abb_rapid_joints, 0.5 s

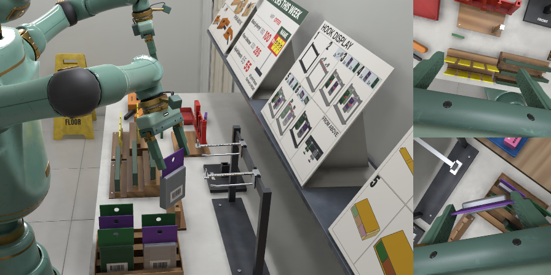R joints 123 39 -113 114 -129 106 -100, 487 -225 288, 31 -29 -91, -67 -74 0, 83. L joints 121 72 -94 104 134 -117 71, 467 402 363, 26 0 -97, 0 -100 0, 110. Torso joints 361. Base. Camera 398 -1288 856, 14 89 -43, 99 -14 4
T_ROB_R: MoveAbsJ [123.4,39.2,-113.1,113.8,-129.1,105.6,-100.0], vmax, fine, tool0;
T_ROB_R: g_MoveTo 83.1;
T_ROB_L: MoveAbsJ [121.0,71.9,-94.0,103.8,133.6,-116.6,71.0], vmax, fine, tool0;
T_ROB_L: g_MoveTo 110.0;
Set_torso [361.0];
Set_base [0.0,0.0,0.0];

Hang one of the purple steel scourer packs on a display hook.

T_ROB_R: MoveAbsJ [121.9,46.6,-112.2,114.9,-128.7,94.1,-119.4], vmax, fine, tool0;
T_ROB_R: g_MoveTo 79.2;
T_ROB_L: MoveAbsJ [121.1,71.9,-94.0,103.8,133.6,-116.7,71.0], vmax, fine, tool0;
